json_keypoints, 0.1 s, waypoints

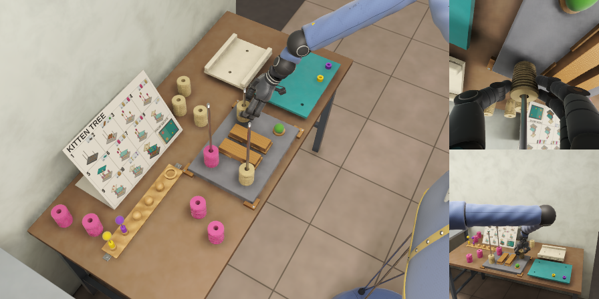R 786 -510 99, 45 18 -87, -34 94 1, 44, tips 0 -34 176, 15 31 178, -15 34 178. Base. Camera 425 588 1501, 22 -52 -83, -93 -37 -1
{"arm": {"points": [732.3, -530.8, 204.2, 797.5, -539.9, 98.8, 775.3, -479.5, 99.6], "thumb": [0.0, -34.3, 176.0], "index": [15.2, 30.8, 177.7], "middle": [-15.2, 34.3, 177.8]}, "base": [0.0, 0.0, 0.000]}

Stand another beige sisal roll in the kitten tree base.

{"arm": {"points": [732.2, -529.5, 194.7, 799.0, -542.5, 89.5, 774.2, -474.6, 90.2], "thumb": [0.0, -38.8, 176.2], "index": [15.2, 35.7, 177.7], "middle": [-15.2, 38.9, 177.8]}, "base": [0.0, 0.0, -0.001]}
